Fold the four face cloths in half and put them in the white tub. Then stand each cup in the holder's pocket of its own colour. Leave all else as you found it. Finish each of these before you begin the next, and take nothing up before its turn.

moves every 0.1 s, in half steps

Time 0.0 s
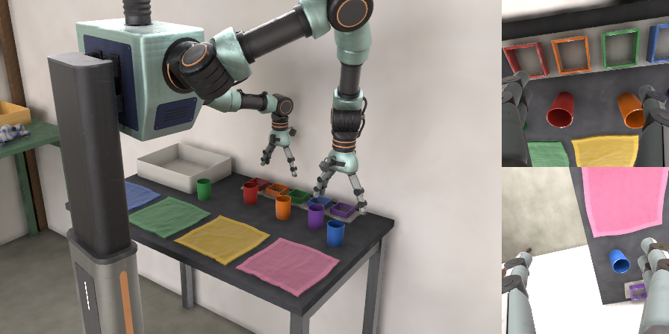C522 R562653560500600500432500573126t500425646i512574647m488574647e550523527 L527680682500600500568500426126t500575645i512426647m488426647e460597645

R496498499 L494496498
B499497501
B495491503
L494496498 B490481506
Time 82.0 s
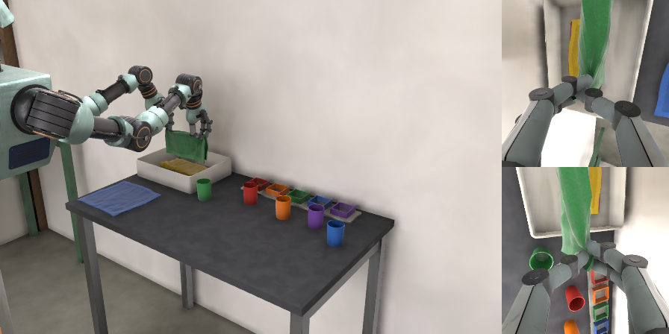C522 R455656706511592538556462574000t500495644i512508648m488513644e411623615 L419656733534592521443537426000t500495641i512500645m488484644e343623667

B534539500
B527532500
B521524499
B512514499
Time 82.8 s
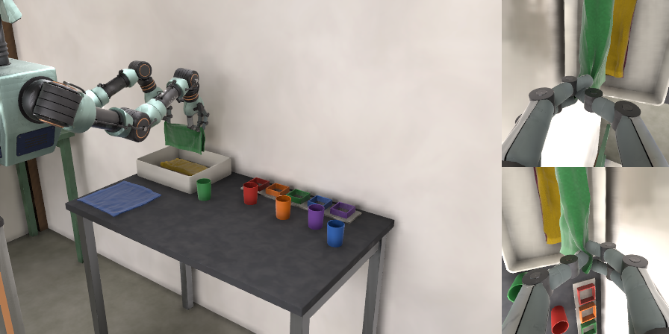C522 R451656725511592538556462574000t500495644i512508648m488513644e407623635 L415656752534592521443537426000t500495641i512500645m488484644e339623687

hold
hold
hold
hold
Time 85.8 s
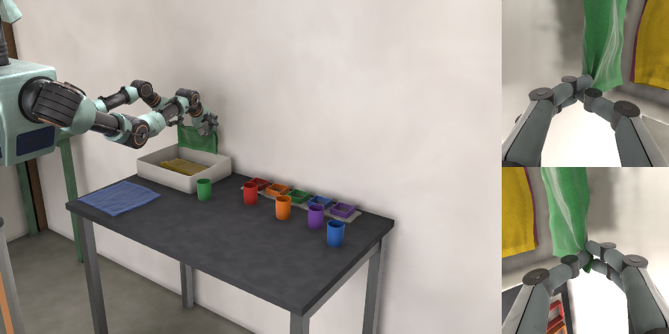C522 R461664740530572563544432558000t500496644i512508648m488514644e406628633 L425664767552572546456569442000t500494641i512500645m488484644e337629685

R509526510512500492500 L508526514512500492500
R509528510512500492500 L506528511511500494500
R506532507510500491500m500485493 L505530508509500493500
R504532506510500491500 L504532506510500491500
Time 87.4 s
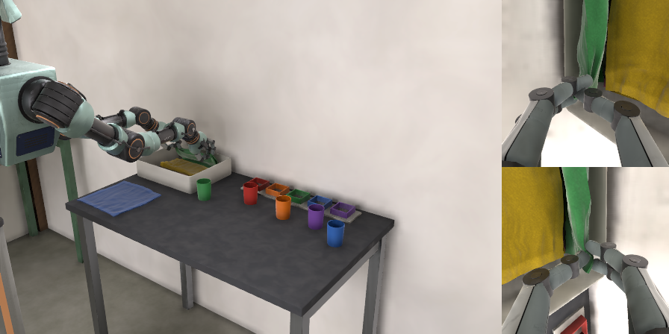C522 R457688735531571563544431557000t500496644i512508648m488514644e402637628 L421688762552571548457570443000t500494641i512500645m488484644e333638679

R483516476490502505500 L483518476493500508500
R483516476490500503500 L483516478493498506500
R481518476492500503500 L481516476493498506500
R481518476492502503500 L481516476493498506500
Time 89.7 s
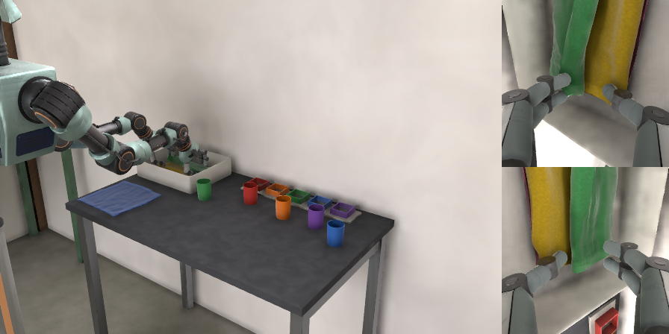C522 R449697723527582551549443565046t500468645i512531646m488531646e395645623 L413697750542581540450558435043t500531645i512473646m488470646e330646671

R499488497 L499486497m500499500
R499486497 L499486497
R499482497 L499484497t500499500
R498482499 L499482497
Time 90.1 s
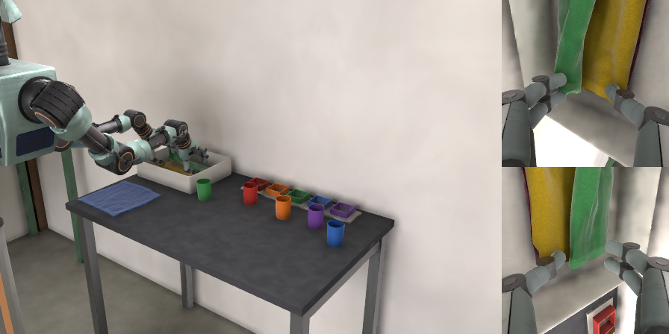C522 R449694723527582551549443565047t500467645i512532646m488531646e394646623 L413694750542581540450558435046t500533646i512470646m488469646e331646671

R498478499 L499478497
R498474499 L498474499
R497472497 L498472499
R499472497 L499472497
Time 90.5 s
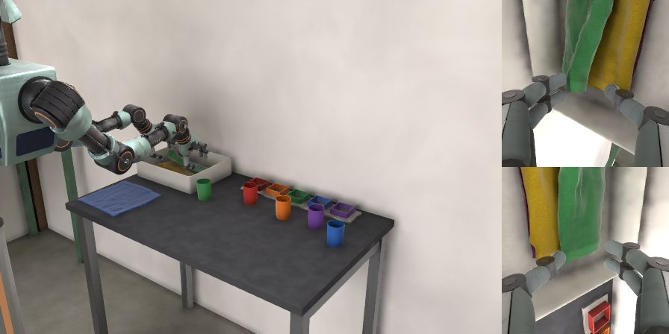C522 R449689723527582551549443565047t500467645i512532646m488531646e394645623 L413689750542581540450558435046t500532646i512469646m488469646e331646671

R499482497 L499480497
hold
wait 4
L498498499
hold
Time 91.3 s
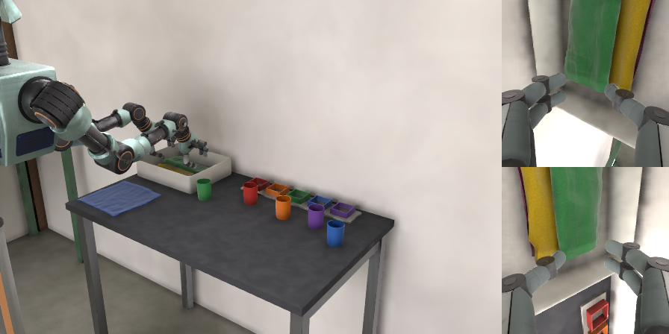C522 R449688723527582551549443565047t500467645i512532646m488531646e394645623 L413688750542581540450558435046t500532646i512469646m488469646e331646671

L498498499
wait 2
R496486494492500505500 L496486494492500505500
R495476492485500511500 L493476491485500511500
R494468487479500515500 L492468488478500517500
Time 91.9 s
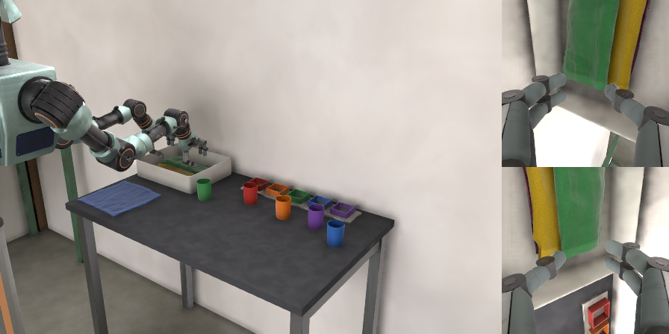C522 R448685722524585546552448568047t500467645i512532646m488531646e395643625 L412685750539585536448552432046t500532646i512469646m488469646e333643673

R490470481476500519500 L488472480475500520500
R484474475473502520500 L483474476473500520500
R480482469473502520500 L479484471475500520500
R474486462473502520500 L475486465474502522500
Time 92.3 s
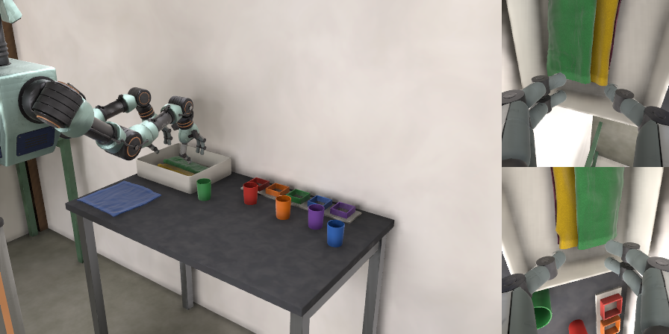C522 R445681717512595529558469576047t500467645i512532646m488531646e400635630 L409681745525595519442531424046t500532646i512469646m488469646e336636679

R470488456473502520500 L471488459474502522500
R467494453474504518500 L470492456477502521500
R466494450475504516500 L468494455479502520500
R467496457480502512500 L471496459483502517500
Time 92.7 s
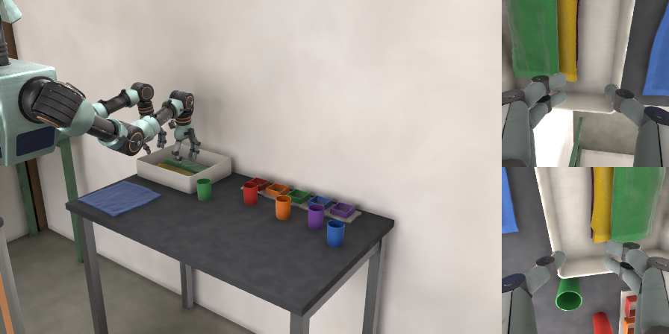C522 R438680707499599511562492578047t500467645i512532646m488531646e401633631 L402680736510599502438508422046t500532646i512469646m488469646e338632680

R474496467486502509500 L478496468487502512500
R486498482492500505500 L488498482
R493498491
L497500497
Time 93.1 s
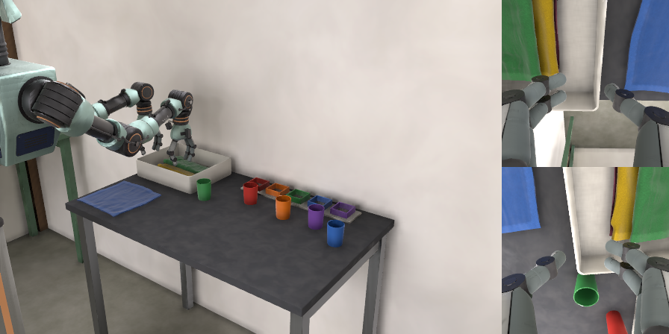C522 R435680703495600504563500578047t500467645i512532646m488531646e400634631 L400680732505600496437500422046t500532646i512469646m488469646e338632680

hold
hold
B499500500
B492501500
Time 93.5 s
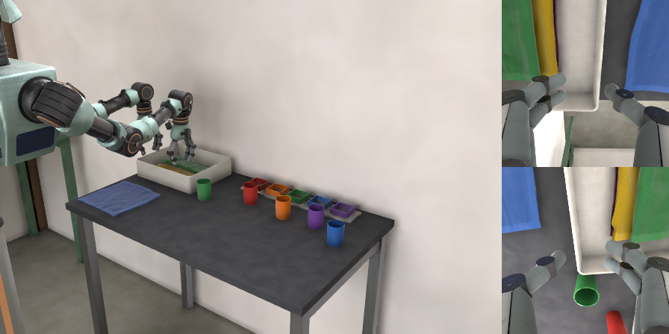C522 R435680703495600504563500578047t500467645i512532646m488531646e400634631 L399680731505600496437500422046t500532646i512469646m488469646e338632680

B480504500
B465507501
L490490492 B453509501
B444510501
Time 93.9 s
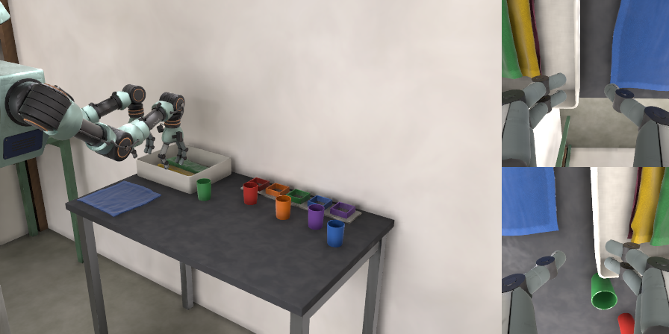C522 R425680695495600503563501578047t500467645i512532646m488531646e390635622 L390680723505600496437500422046t500532646i512469646m488469646e328633670

B440511501
B440511501
B444510501
B452509501
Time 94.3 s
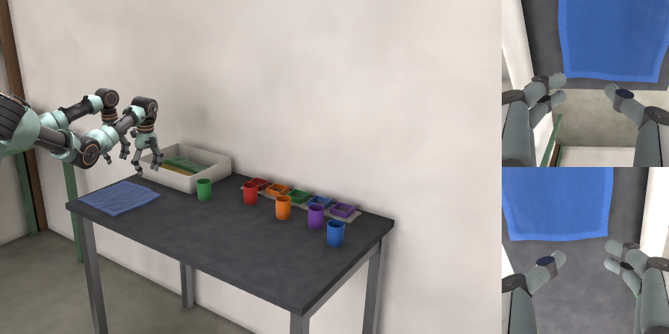C522 R405679677495600504562500578047t500467645i512532646m488531646e371634605 L370679706505600497437501422046t500532646i512469646m488469646e309632654

B462507501
B476505501
B490502500
hold
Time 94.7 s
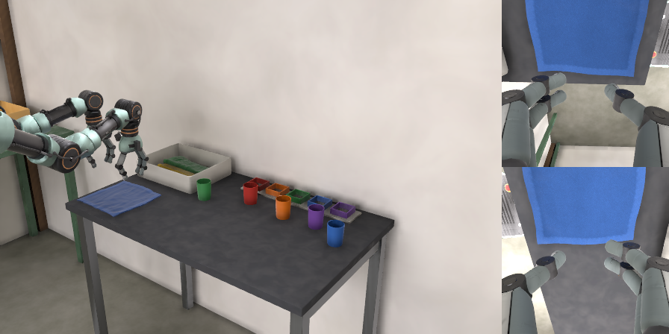C522 R396679669495600504562500578047t500467645i512532646m488531646e363633598 L360679698505600497438501422046t500532646i512469646m488469646e300632646

hold
hold
hold
hold
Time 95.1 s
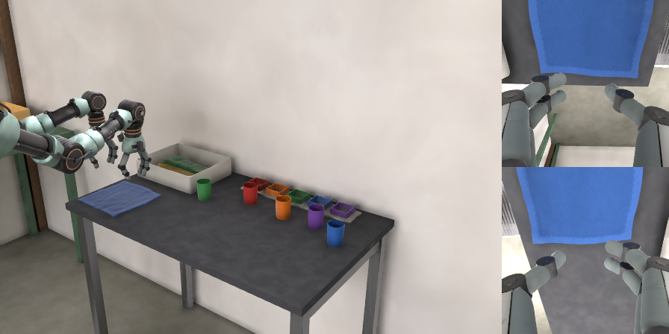C522 R397680670495600504562500578047t500467645i512532646m488531646e363634598 L362680699505600496438500422046t500532646i512469646m488469646e300632646

hold
hold
hold
hold
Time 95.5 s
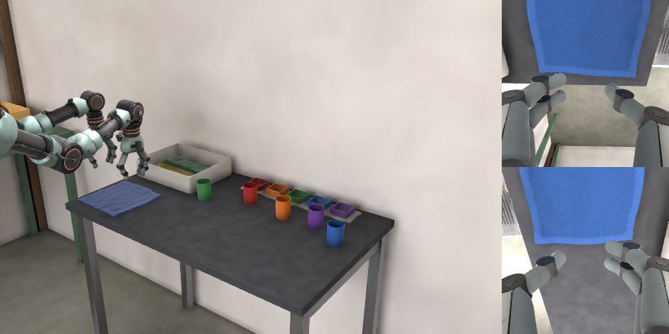C522 R397680670495600504562500578047t500467645i512532646m488531646e362634598 L361680698505600497437500422046t500532646i512469646m488469646e300632646

hold
R497506497 L497506497
R497518497 L500518496
R500532496 L501530498
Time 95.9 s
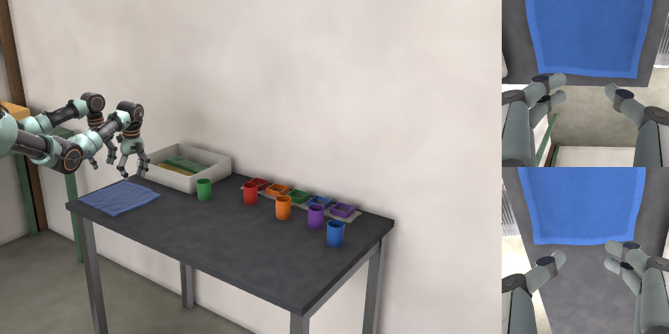C522 R396682670495600504562500578047t500467645i512532646m488531646e362634597 L361682698505600497437500422046t500532646i512469646m488469646e300632646

R501538496500502500500 L501538498
R501542496 L501542498500502500500
R501542498501502498500 L501544496
R499542497 L501540498
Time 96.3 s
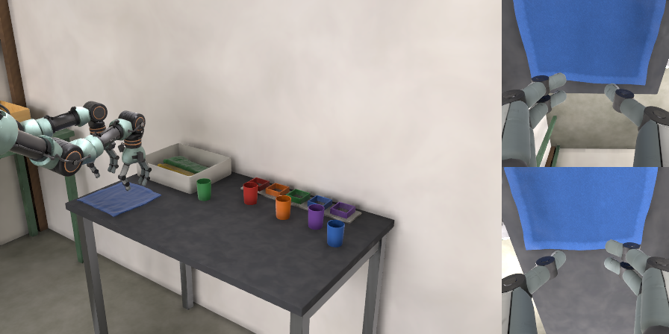C522 R397691669495600503563500578047t500467645i512532646m488531646e363635596 L362691698504600496437500423046t500532646i512469646m488469646e300632647

R499540497 L499538497502500501500
R499538497 L499538497
R501532498 L499534497
R499530497 L497530497
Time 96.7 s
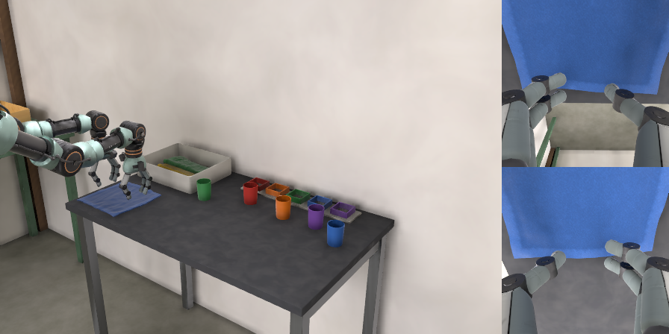C522 R397699669496600503563500577047t500467645i512532646m488531646e363635596 L362700698504600497437500423046t500532646i512469646m488469646e300631648

R499526497 L496526499
R497524497 L498524499
R497524497 L497524497
R497518497 L497518497
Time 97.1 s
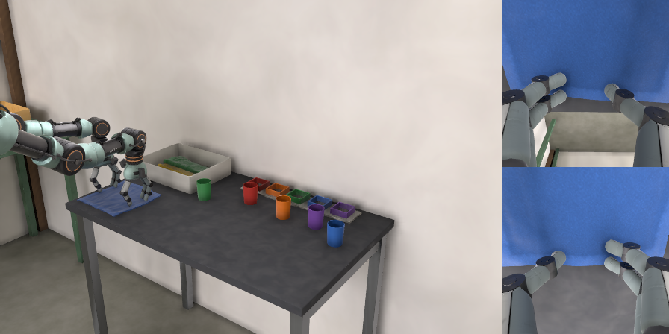C522 R397706669496600503563500577047t500467645i512532646m488531646e364635596 L362706698504600497437500422046t500532646i512469646m488469646e301628650

R499510497 L497508497
L495502496m500500501
Lm500499501
Rt500501500
